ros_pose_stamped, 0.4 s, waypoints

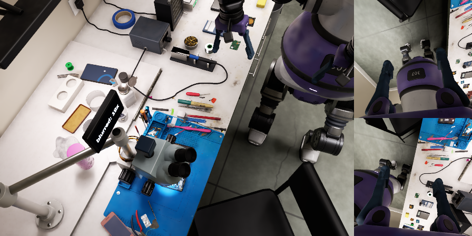R 322 -341 335, 13 17 -98, -4 -98 -18, 100. L 375 -37 381, 0 0 -100, 0 -100 0, 100. Camera 940 -211 1082, -40 -24 -88, -39 92 -7
right_pose: {position: {x: 0.3223, y: -0.3410, z: 0.3347}, orientation: {x: -0.994, y: 0.027, z: -0.065, w: 0.087}}
right_gripper: {position: 0.1000}
left_pose: {position: {x: 0.3750, y: -0.0366, z: 0.3809}, orientation: {x: 1.000, y: 0.000, z: 0.000, w: 0.000}}
left_gripper: {position: 0.1000}

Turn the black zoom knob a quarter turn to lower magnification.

right_pose: {position: {x: 0.4117, y: -0.3510, z: 0.3025}, orientation: {x: -0.942, y: 0.090, z: -0.224, w: 0.232}}
left_pose: {position: {x: 0.3750, y: -0.0366, z: 0.3808}, orientation: {x: 1.000, y: 0.000, z: 0.000, w: 0.000}}
